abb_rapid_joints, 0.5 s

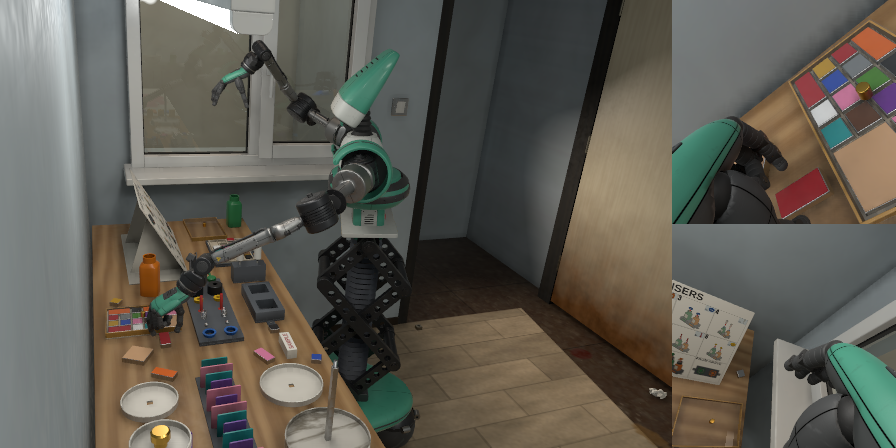R joints 108 44 -56 93 74 -108 42, 501 -202 522, 0 0 -100, 100 -1 0, 96, tips 15 -12 123, 21 106 124, 4 106 125, -13 107 122, -28 104 102. L joints 79 68 -104 62 83 -28 25, 547 575 39, -1 0 -100, -93 -36 1, 30, tips 15 -16 124, 15 -77 126, 7 -44 74, -10 -40 66, -22 -39 59. Torso joints 300. Base. Camera 170 1983 933, -4 -93 -36, -100 1 9
T_ROB_R: MoveAbsJ [108.1,43.7,-56.4,92.9,73.6,-107.7,42.1], vmax, fine, tool0;
T_ROB_R: g_MoveTo 96.0;
T_ROB_R: Set_thumb [15.0,-12.1,123.1];
T_ROB_R: Set_index [21.1,105.7,124.2];
T_ROB_R: Set_middle [4.0,106.3,125.3];
T_ROB_R: Set_ring [-12.5,106.7,121.6];
T_ROB_R: Set_little [-28.1,104.4,102.2];
T_ROB_L: MoveAbsJ [79.4,68.3,-104.4,61.6,82.6,-28.1,25.0], vmax, fine, tool0;
T_ROB_L: g_MoveTo 30.0;
T_ROB_L: Set_thumb [15.2,-15.7,124.3];
T_ROB_L: Set_index [14.9,-77.5,125.5];
T_ROB_L: Set_middle [6.6,-43.9,73.8];
T_ROB_L: Set_ring [-10.0,-40.1,65.8];
T_ROB_L: Set_little [-21.6,-38.6,59.5];
Set_torso [300.1];
Set_base [0.0,0.0,0.0];

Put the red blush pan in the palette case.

T_ROB_R: Set_thumb [14.9,-12.0,123.1];
T_ROB_L: MoveAbsJ [76.4,66.0,-104.1,58.4,84.4,-25.6,23.9], vmax, fine, tool0;
T_ROB_L: g_MoveTo 16.7;
T_ROB_L: Set_thumb [15.3,-24.3,124.3];
T_ROB_L: Set_index [15.0,-66.5,125.5];
T_ROB_L: Set_middle [6.6,-43.9,73.9];
T_ROB_L: Set_ring [-10.1,-40.3,65.5];
T_ROB_L: Set_little [-21.4,-38.6,59.5];
Set_base [0.0,0.1,0.0];
